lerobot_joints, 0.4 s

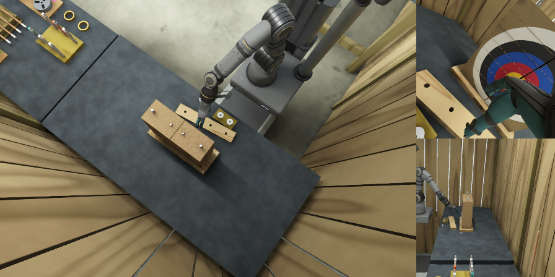R joints 14 -1 -12 139 74 24 -99, 409 -77 107, 6 5 -100, 99 15 6, 76, tips 12 -5 105, 18 83 106, 4 84 106. Torso joints 495. Base. Camera 662 126 1296, -16 -11 -98, -60 80 0
{"j1.pos": 14.1, "j2.pos": -0.6, "j3.pos": -11.7, "j4.pos": 139.3, "j5.pos": 74.3, "j6.pos": 23.9, "j7.pos": -99.4, "grip.pos": 94, "thumb_x.pos": 12.5, "thumb_y.pos": -5.0, "thumb_z.pos": 104.9, "index_x.pos": 17.7, "index_y.pos": 83.0, "index_z.pos": 105.6, "middle_x.pos": 3.5, "middle_y.pos": 83.6, "middle_z.pos": 105.6, "t1.pos": 495.1, "forward.pos": 0.0, "left.pos": 0.0, "turn_left.pos": 0.0}

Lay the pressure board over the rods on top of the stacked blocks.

{"j1.pos": 12.7, "j2.pos": 12.2, "j3.pos": -10.5, "j4.pos": 140.5, "j5.pos": 105.4, "j6.pos": 21.0, "j7.pos": -130.8, "grip.pos": 94, "thumb_x.pos": 12.5, "thumb_y.pos": -5.1, "thumb_z.pos": 105.1, "index_x.pos": 17.7, "index_y.pos": 83.2, "index_z.pos": 105.6, "middle_x.pos": 3.6, "middle_y.pos": 83.8, "middle_z.pos": 105.6, "t1.pos": 495.1, "forward.pos": -0.1, "left.pos": -0.2, "turn_left.pos": 0.0}
